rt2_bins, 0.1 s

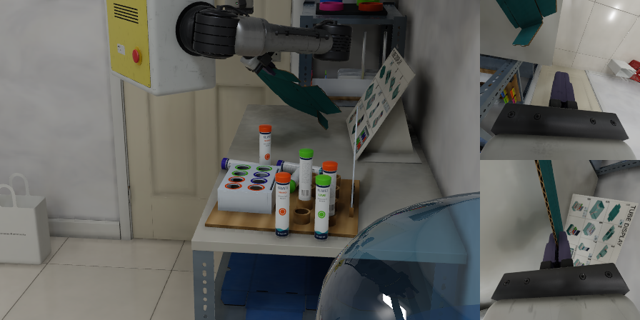R 433 112 1086, 72 8 -68, 69 -5 72, 2. L 484 386 1180, -1 1 -100, -80 60 1, 0. Base. Camera -743 -1607 1528, 49 80 -34, 85 -53 0

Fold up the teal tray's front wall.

0 133 125 130 131 133 115 254 128 128 128 128 128 128 255 128 128 128
